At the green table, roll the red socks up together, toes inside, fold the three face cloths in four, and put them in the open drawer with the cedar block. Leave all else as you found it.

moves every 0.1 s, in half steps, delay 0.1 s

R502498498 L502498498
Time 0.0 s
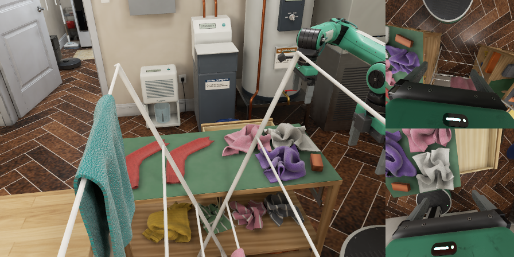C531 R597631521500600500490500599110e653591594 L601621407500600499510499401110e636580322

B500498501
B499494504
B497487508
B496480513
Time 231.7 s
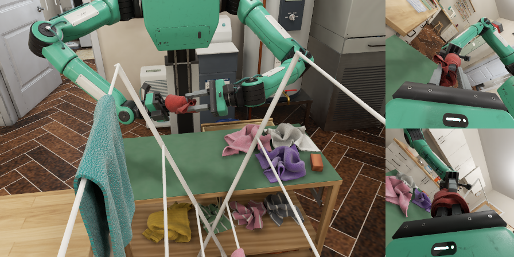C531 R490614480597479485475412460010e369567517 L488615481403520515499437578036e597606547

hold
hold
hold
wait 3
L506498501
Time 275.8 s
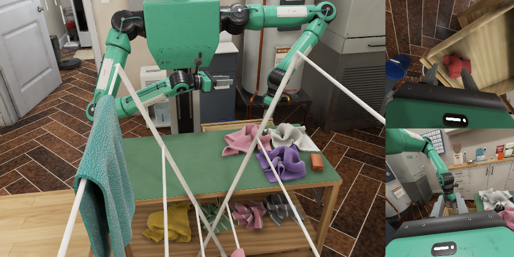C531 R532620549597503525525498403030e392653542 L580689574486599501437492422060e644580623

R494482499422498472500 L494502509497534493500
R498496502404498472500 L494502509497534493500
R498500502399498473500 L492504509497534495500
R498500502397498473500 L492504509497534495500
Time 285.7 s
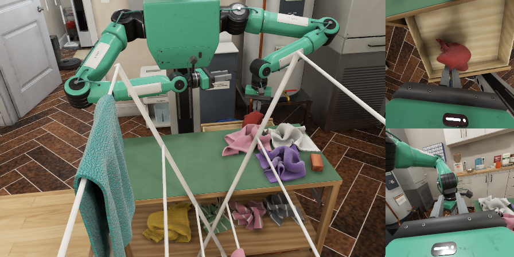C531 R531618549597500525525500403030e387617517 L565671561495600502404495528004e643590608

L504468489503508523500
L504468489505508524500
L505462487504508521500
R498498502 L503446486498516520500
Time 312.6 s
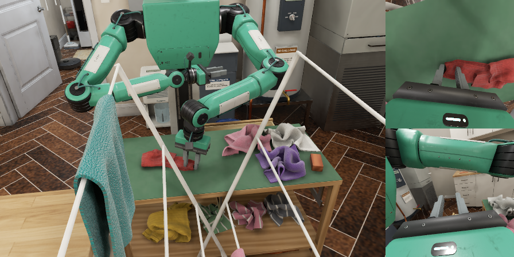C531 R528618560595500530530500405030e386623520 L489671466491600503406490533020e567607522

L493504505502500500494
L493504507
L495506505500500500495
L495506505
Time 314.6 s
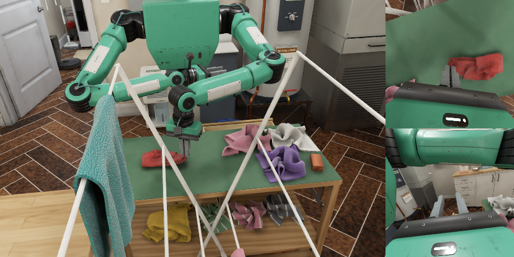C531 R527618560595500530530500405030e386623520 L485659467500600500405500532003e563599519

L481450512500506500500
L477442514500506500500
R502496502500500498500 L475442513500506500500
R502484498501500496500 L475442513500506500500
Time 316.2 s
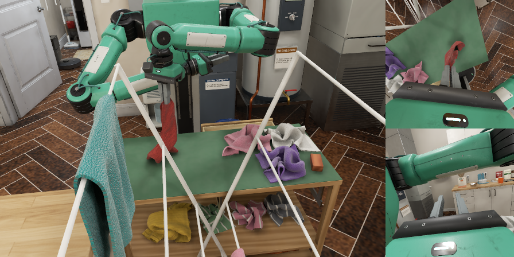C531 R529599553595480526526499403030e388625520 L471608477500600500415500552003e554569516

L500430512500512500500e494440507
L499428514500510500500e492442509
L503434517500512500500e500442512
L524450521500514502500e526454513
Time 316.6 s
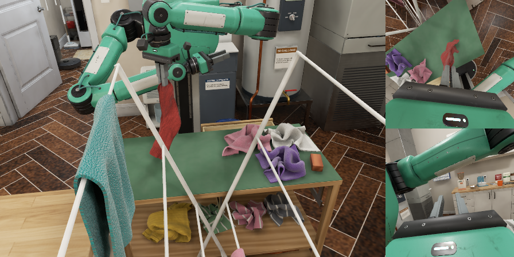C531 R529597552594479525526499403030e388625520 L471593479500600500419500559003e553555518

L548464526500516502500e552478513
L561470529500516502500e563470519
L559472531500516502500e563470521
L557470532500516502500
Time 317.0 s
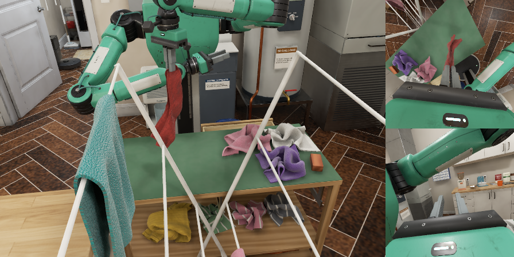C531 R529597552594479525526499403030e388625520 L481586484499600500427500568003e566548522

L555472530500518502500
L558472528500518502500
L558470528499516504500e558494524
L559470531499516504500e559476532
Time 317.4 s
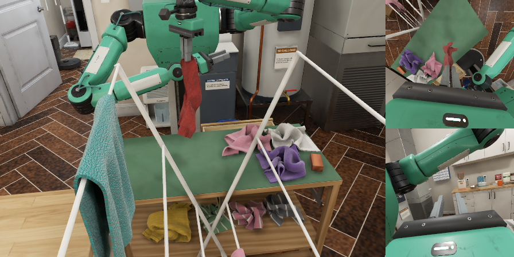C531 R529597552594479525526499403030e388625520 L493580490497600499436499577003e580547527

L558472534500516502500e558478534
L557482538498514502500e559492532
L557492542497512504500
L559494543499512506500
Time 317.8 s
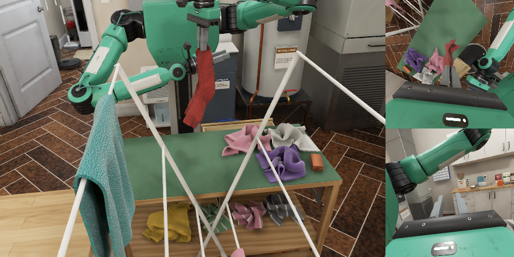C531 R529597553594479525526499403030e388625520 L505575498494600498445499584003e593544535

L560494545499512504500
L560494545497512504500
L558494545497512504500
L560494545499512504500
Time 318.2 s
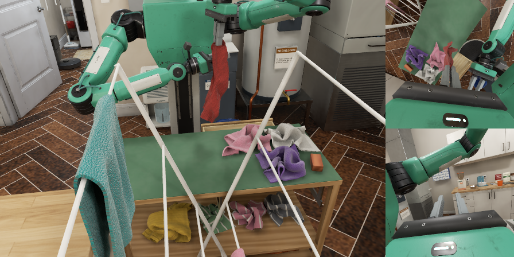C531 R530597552594479525526499403030e388625520 L519574507490599497453498588003e608548544

L558494545499510504500
L558496545497510505500
L558496545497512505500e555516558
L560494547497512504500e553518560
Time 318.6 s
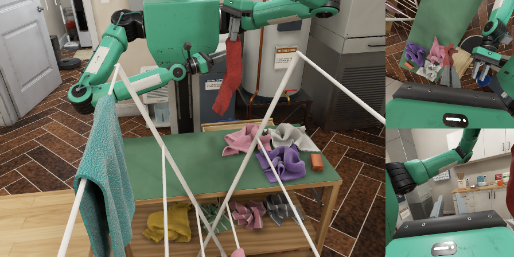C531 R530597552594479525526499403030e388625520 L532574516486599496460498592003e621552556

L553496548499512504500e546520556
L536506552500510502500e535520546
L517514559500506502500e530518541
L507518563498506502500
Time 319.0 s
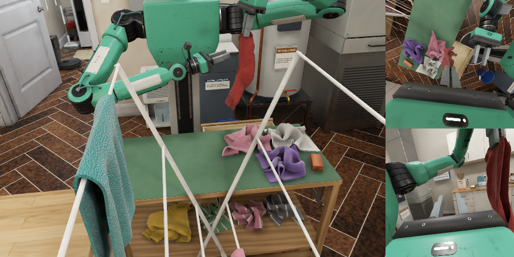C531 R530597552594479525526499403030e388625520 L542574527483598495467499595003e629556567

L507518563498506502500
L509516563500506502500
L509516563500506502500
L509518563500506502500
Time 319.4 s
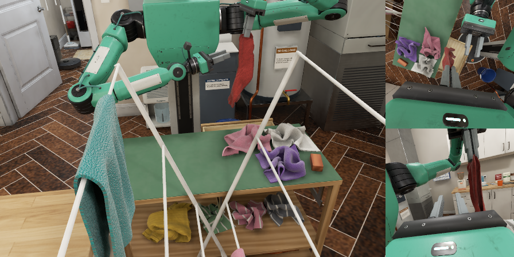C531 R530597552594479525526499403030e388625520 L544578540481598495471500596003e635560576

L506520558500506500500
L497526542
L487532526500500498500
L482534517501500496500
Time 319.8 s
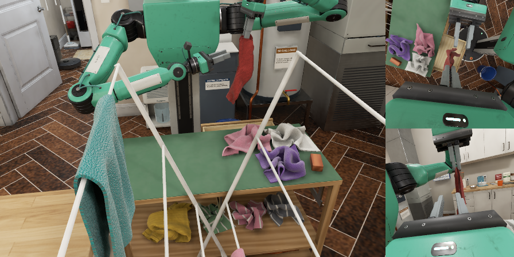C531 R530597553594479525526499403030e388625520 L545584551481598495474500597003e637562582

L480534516e498500491
L482534519500500498500e497498495
L484530517500500498500
L490516510
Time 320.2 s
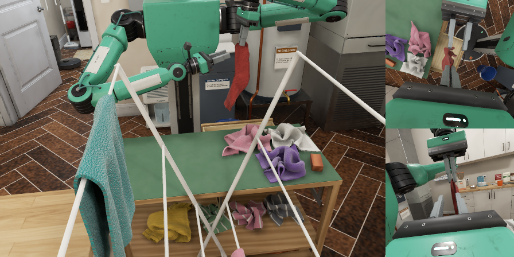C531 R530597552594479525526499403030e388625520 L541592554483598495474500597003e637562580

hold
hold
hold
hold
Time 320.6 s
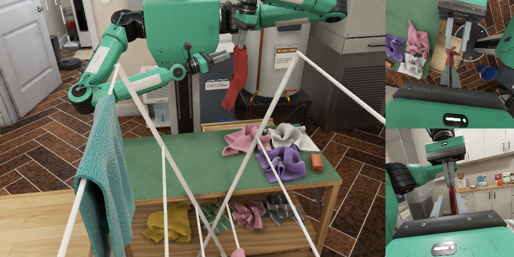C531 R530597552594479525526499403030e388625520 L541593555483598495474500597003e637562580

hold
R495498503 L495498503
L493498503
hold
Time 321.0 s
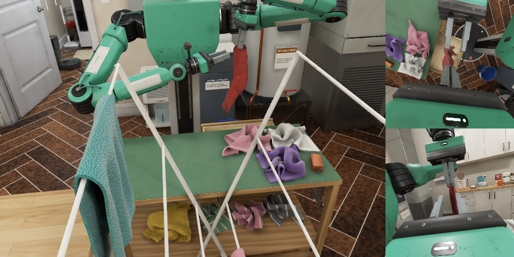C531 R530597553594479525526499403030e388625520 L541593555483598495474500597003e636562579

R498498502
hold
hold
hold
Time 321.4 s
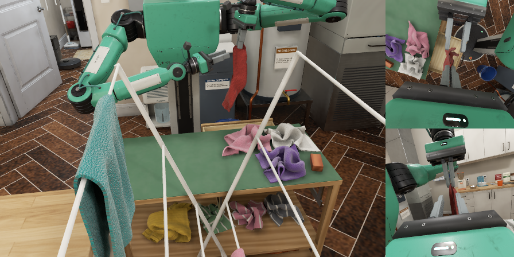C531 R529597552594479525526499403030e388625520 L540593555483598495474500597003e636562579

hold
hold
hold
hold
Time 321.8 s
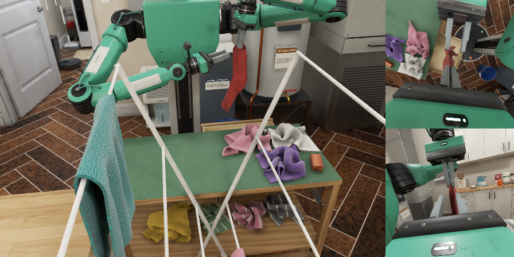C531 R529597552594479525526499403030e388625520 L540593555483598495474500597003e636562579

hold
hold
hold
hold
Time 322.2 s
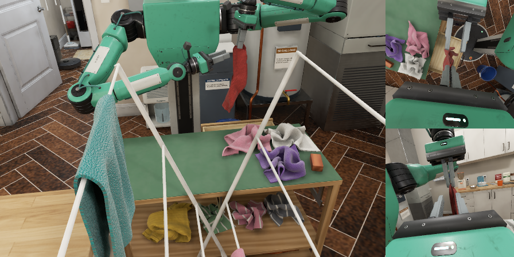C531 R529597552594479525526499403030e388625520 L540593555483598495474500597003e636562579

hold
hold
hold
hold
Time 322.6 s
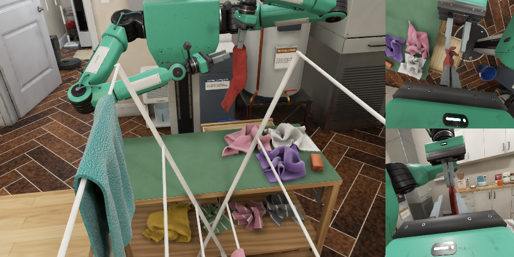C531 R529597552594479525526499403030e388625520 L540593555483598495474500597003e636562579

hold
hold
hold
hold
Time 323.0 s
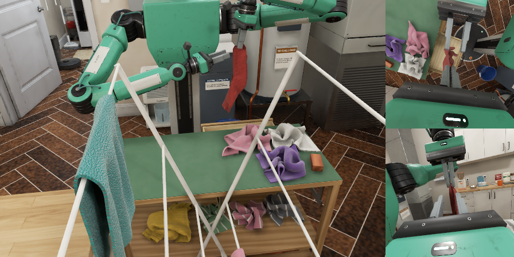C531 R529597552594479525526499403030e388625520 L540593555483598495474500597003e636562579

hold
hold
hold
hold
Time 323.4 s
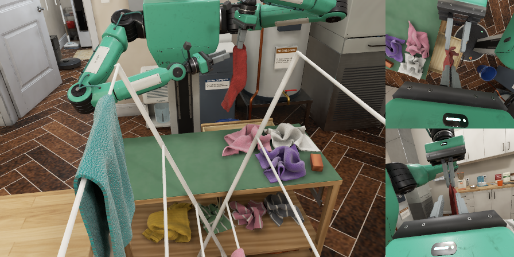C531 R529597552594479525526499403030e388625520 L540593555483598495474500597003e636562579

hold
L482500500501500496500
L464500499
L454500497501500496500
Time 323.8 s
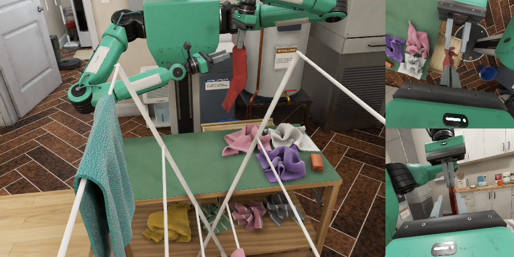C531 R530597553594479525526499403030e388625520 L538593555485599496474500597003e633560573

L456500497501500496500
L464500497
L472500496
L478500498
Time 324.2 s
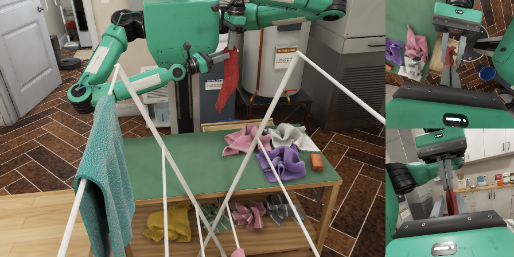C531 R529597552594479525526499403030e388625520 L530594553487599496474500597003e627557563

L480500498
L486500499
hold
hold
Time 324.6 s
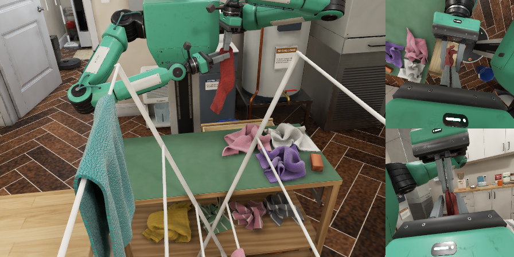C531 R529597552594479525526499403030e388625520 L526594553487599496474500597003e625556560

R499498504500500500485
hold
L498498502
hold
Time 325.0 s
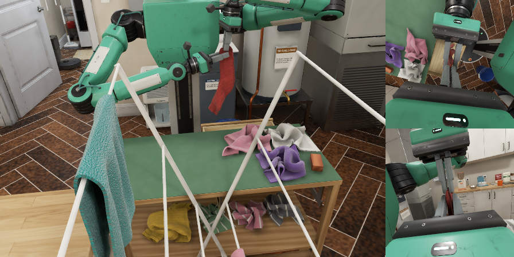C531 R529597553594479525526500403015e388625520 L527594553486599496474500597003e625556560

R498498502500500500485
hold
hold
hold
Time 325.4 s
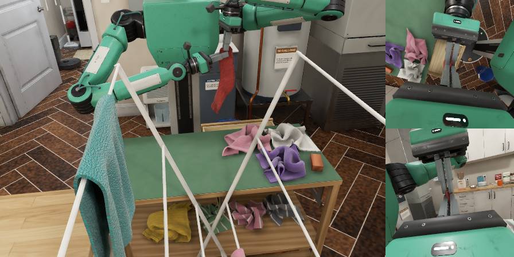C531 R529597552595479525526500403004e388625520 L526594553486599496474500597003e625556560

hold
hold
hold
hold
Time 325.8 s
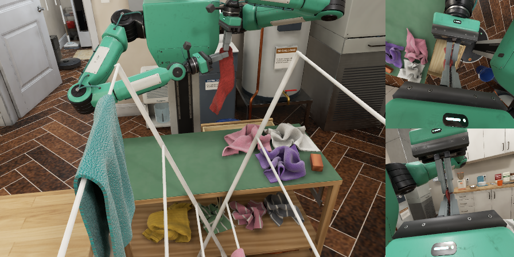C531 R529597552595479525526500403004e388625520 L526594553486599496474500597003e625556560

hold
hold
hold
hold
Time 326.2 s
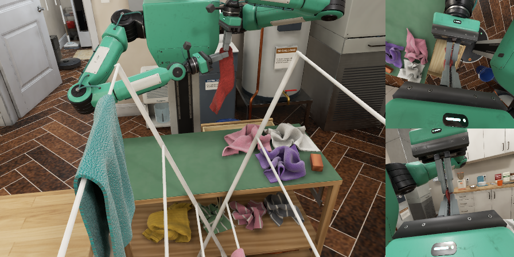C531 R529597552595479525526500403004e388625520 L526594553486599496474500597003e625556560

hold
hold
hold
hold
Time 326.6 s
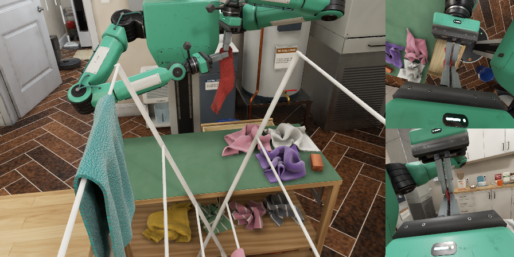C531 R529597552595479525526500403004e388625520 L526594553486599496474500597003e625556560

hold
hold
hold
L498496502500500498510
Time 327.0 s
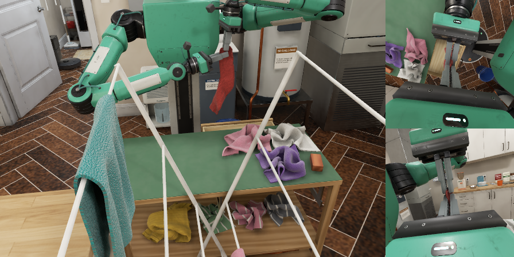C531 R529597552595479525526500403004e388625520 L526594553486599496474500597003e625556560

L498494502500500498522
L498494502
L500492502500502500507
L503480505499502504500
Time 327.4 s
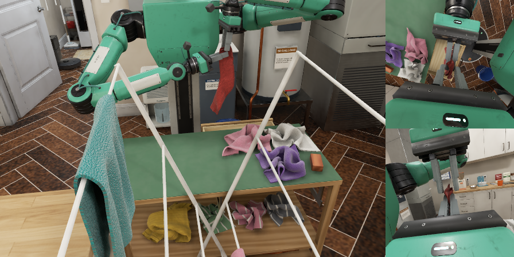C531 R529597553594479525526500403004e388625520 L526593552487599497474500597032e624555559

L507470506496500507508
L509464506496498509500
R500500502504498501500 L513464507498500510515
R500500502531494508500 L527476508498500512500e537516559
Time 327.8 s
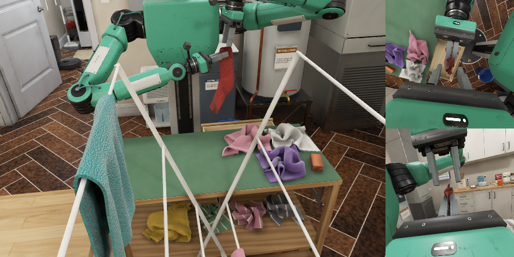C531 R529597553594479525526500403004e388624520 L528587553481598495474500597050e628556566

R498498502558488516500 L543490509497500516515
R499498504570484518500 L551496512494500517500
R500498502574484519500 L549496512494500517500
R500498502574484519500 L529496508
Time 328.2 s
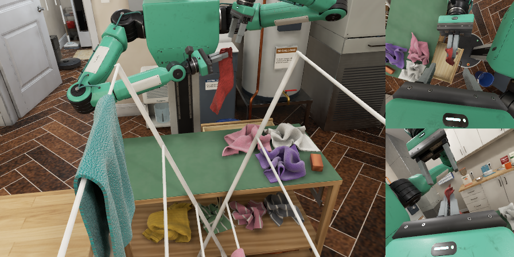C531 R529597552594479525532543416004e388624520 L538585555470595492474500597070e639564587

R498498502572484519500 L505498503500500502500
R496498499571484521500e499488494 L494498499
R496498501571484521500
R499498504572484519500
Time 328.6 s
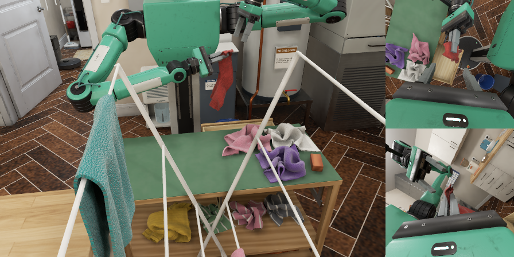C531 R529597552595479525530584455004e387623519 L540584555467594491474500597070e640565589

R499498504572484519500
R499498504572484519500
R497498504573484521500
R497498504573484521500
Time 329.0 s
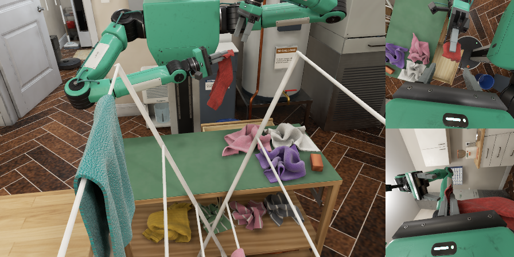C531 R530597552594479525519598510004e387616516 L541584555467594491474500597070e640565589

R497498504572484519500e502474488
R499498504572484519500
R499496504572484519500
R497498504574484519500
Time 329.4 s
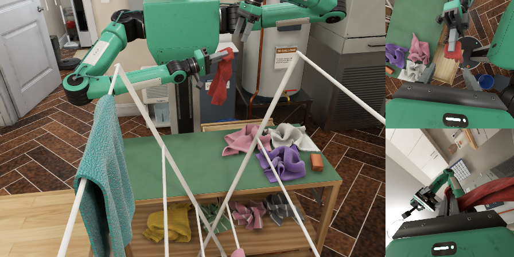C531 R529597552594479525501579561004e388612514 L540584555467594491474500597070e640565589

R497498504574484519500
R497498504572484519500
R499498504571484521500
R499498504573484521500e501488494
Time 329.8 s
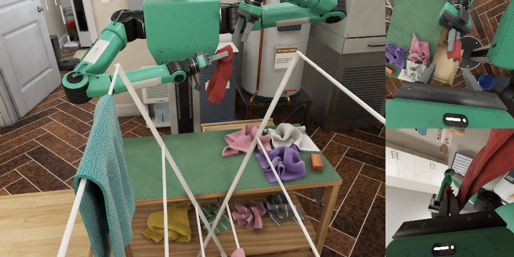C531 R529597552594479525483535592004e388610513 L540584555467594491474500597070e640565589

R497498504574484519500
R497498504572484519500
R498496502566486518500e500492498
R497496504543490511500
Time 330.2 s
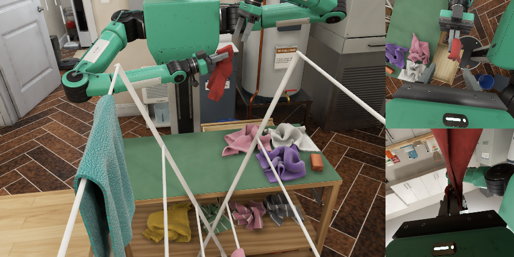C531 R529597552594479526470479593004e388608513 L540584555467594491474500597070e640565589

R499498504
R499498504502500500500
hold
R497498504
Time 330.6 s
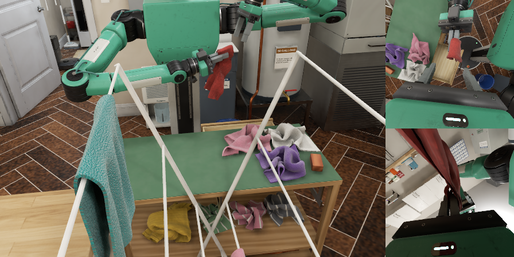C531 R529597552594479525469467589004e388608513 L540584555467594491474500597070e640565589

hold
hold
hold
hold
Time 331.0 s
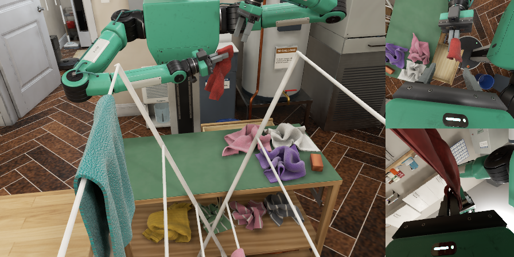C531 R529597552594479525469467589004e388609513 L540584555467594491474500597070e640565589

hold
hold
hold
hold
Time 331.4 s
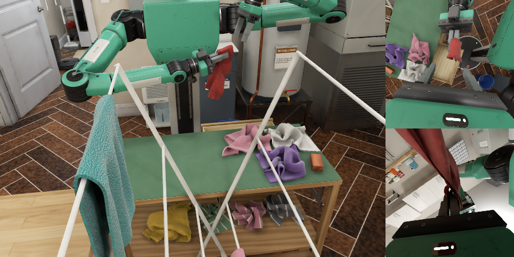C531 R529597552594479525469467589004e388609513 L540584555467594491474500597070e640565589

hold
hold
hold
hold
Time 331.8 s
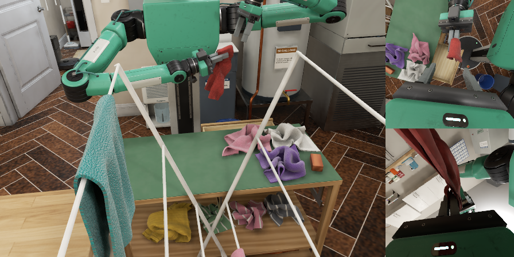C531 R529597552594479525469467589004e388609513 L540584555467594491474500597070e640565589

hold
hold
hold
hold
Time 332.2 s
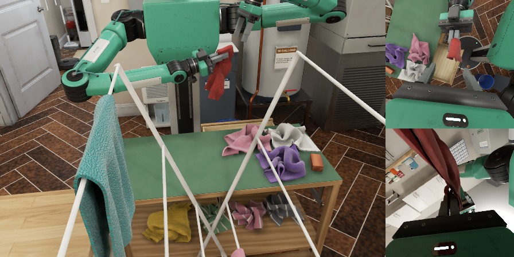C531 R529597552594479525469467589004e388609513 L540584555467594491474500597070e640565589

hold
hold
hold
hold
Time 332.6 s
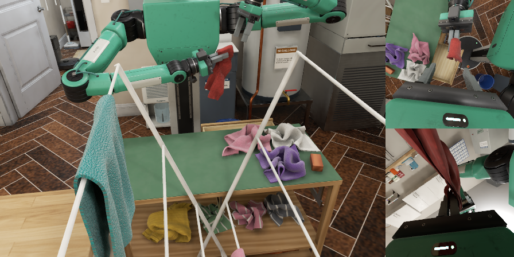C531 R529597552594479525469467589004e388609513 L540584555467594491474500597070e640565589

hold
hold
R497498504531494508500
R497498504562486517500e500494498
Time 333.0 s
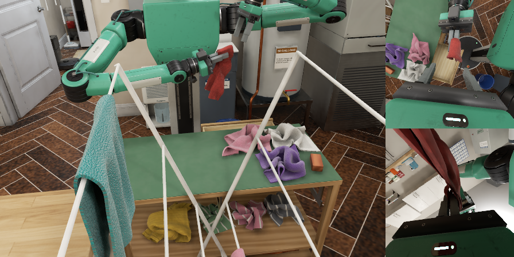C531 R529597552594479525468465588004e388609513 L540584555467594491474500597070e640565589

R497498504576484520500
R500498502576484520500e503490496
R500498502575482522500
R499498504573482521500
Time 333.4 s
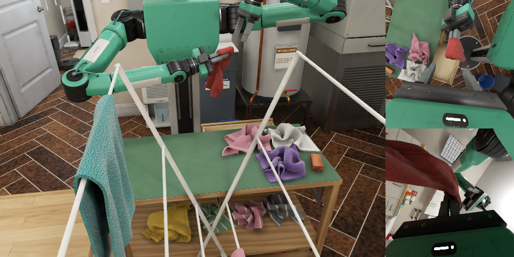C531 R529597552594479525468420551004e388607512 L540584555467594491474500597070e640565589

R497498504574484519500
R497498504574484519500
R497498504574484519500
R497498504573484521500
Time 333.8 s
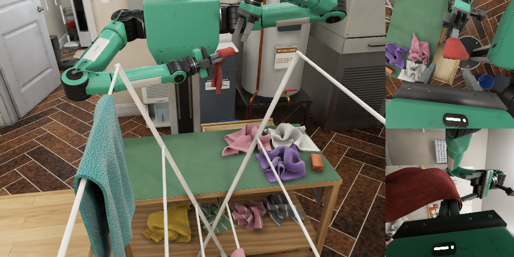C531 R529597552594479525479402497004e388607512 L540584555467594491474500597070e640565589

R497498504575484522500
R499498504574484519500e501494496
R499498504574484519500
R500498502574482519500e501492496
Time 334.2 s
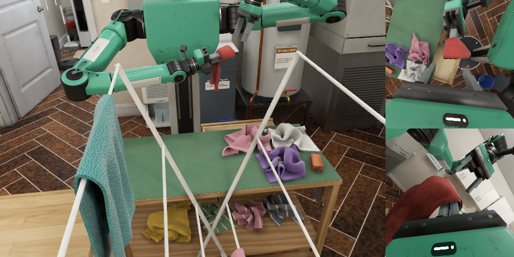C531 R529597552595479525497418443004e388607512 L540584555467594491474500597070e640565589

R497498504574484519500
R497498504574484519500
R497496504576484520500e500496498
R497498504573482521500
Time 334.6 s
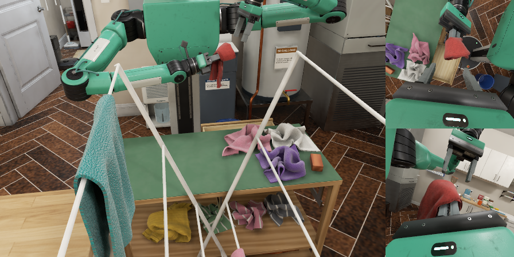C531 R529597552594479525515462409004e388607512 L540584555467594491474500597070e640565589

R499498504573482521500
R500498502568486518500
R497498504543490511500e500498500
R497498504516496503500e500492498
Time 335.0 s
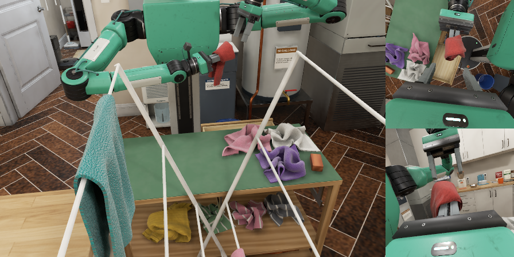C531 R529597552594479525528514405004e388607512 L540584555467594491474500597070e640565589

hold
hold
hold
hold
